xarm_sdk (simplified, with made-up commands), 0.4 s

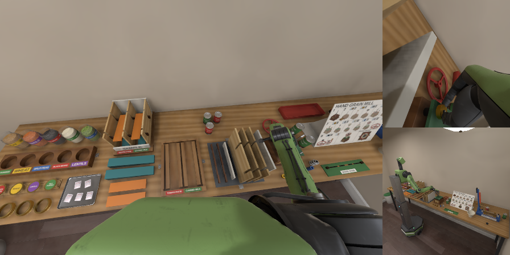R 476 -499 132, -9 -51 -85, 99 -17 0, 1, tips 8 36 122, 16 58 124, 6 45 63, -10 43 56. Base. Head 0 58. Camera 121 1 803, 53 0 -85, 0 -100 0
arm.set_servo_cartesian([476.5, -499.0, 132.1, -179.9, 31.3, 80.1])
arm.set_gripper_position(8)
arm.move_thumb(8.0, 35.8, 122.2)
arm.move_index(16.5, 58.5, 124.5)
arm.move_middle(6.3, 44.9, 62.7)
arm.move_ring(-10.0, 43.2, 56.1)
base.move(0.0, 0.0, 0.0)
head.move(0.0, 57.9)

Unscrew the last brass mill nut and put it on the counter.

arm.set_servo_cartesian([475.7, -500.4, 131.9, -179.9, 31.3, 80.1])
arm.set_gripper_position(0)
arm.move_thumb(18.9, 60.8, 111.3)
arm.move_index(21.2, 31.1, 110.6)
arm.move_middle(6.3, 44.5, 63.1)
arm.move_ring(-9.9, 42.8, 56.0)
base.move(-0.1, 0.0, 0.0)
